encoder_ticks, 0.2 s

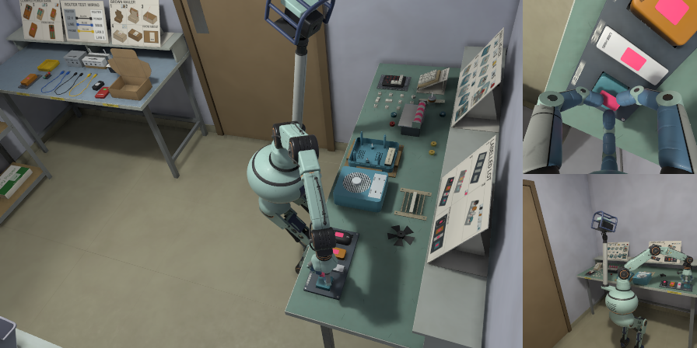R joints 51 46 65 6 65 -63, 367 -492 56, -7 0 -100, 98 18 -7, 21, tips 0 -18 131, 17 9 132, -17 8 132. Torso joints 196. Base. Camera 849 -1249 1569, -47 53 -71, 85 50 -18
2625,2576,2783,2111,2783,1329,21,0,-18,131,17,9,132,-17,8,132,196,0,0,2048

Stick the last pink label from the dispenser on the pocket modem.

2629,2594,2755,2110,2788,1326,6,0,-19,132,14,8,130,-13,8,131,196,0,0,2048
